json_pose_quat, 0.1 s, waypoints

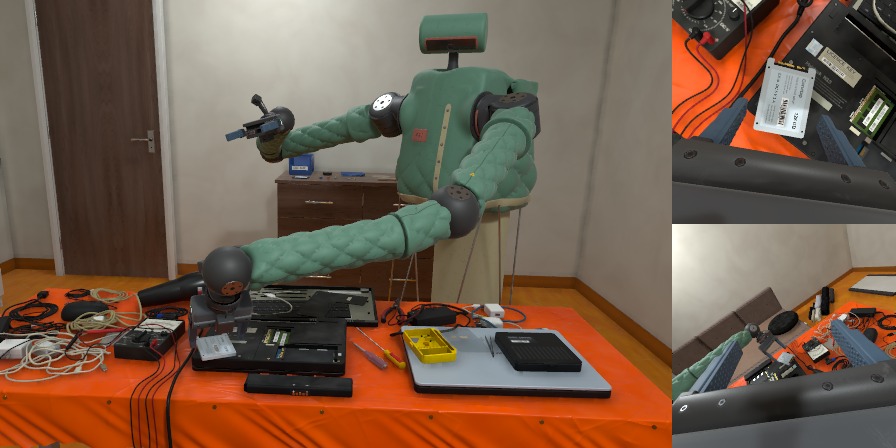R 702 -238 460, 89 43 -15, 39 -89 -24, 110. L 1013 125 69, -15 -50 -85, -95 31 -2, 86. Camera 1463 961 530, -66 -71 -23, -74 68 2
{"right": {"position": [0.702, -0.238, 0.460], "rotation": [0.221, -0.755, -0.076, -0.613], "gripper": 0.110}, "left": {"position": [1.013, 0.125, 0.069], "rotation": [0.214, 0.564, -0.780, 0.165], "gripper": 0.086}}

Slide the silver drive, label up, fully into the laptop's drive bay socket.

{"right": {"position": [0.702, -0.237, 0.460], "rotation": [0.221, -0.754, -0.076, -0.613]}, "left": {"position": [1.013, 0.124, 0.050]}}
